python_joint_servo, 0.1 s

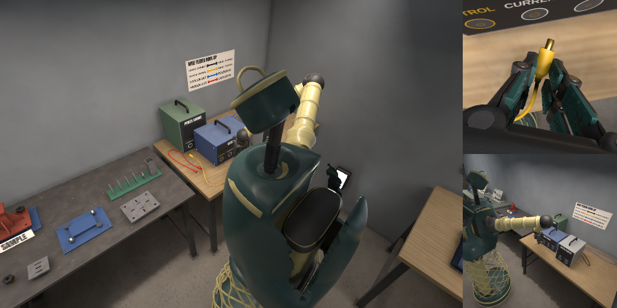R joints 140 63 7 131 -122 -49 103, 552 -432 107, 28 -12 -95, -52 -85 -5, 18. Torso joints 781. Base. Camera -215 487 1124, 51 -57 -64, -74 -68 1
arm.servo_j([2.451, 1.106, 0.120, 2.295, -2.122, -0.855, 1.794])
arm.gripper.move(0.018)
torso.move(0.781)
base.move(0.000, 0.000, 0.000)

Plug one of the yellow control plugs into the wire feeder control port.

arm.servo_j([2.392, 0.990, 0.142, 2.292, -2.033, -0.754, 1.584])
arm.gripper.move(0.000)
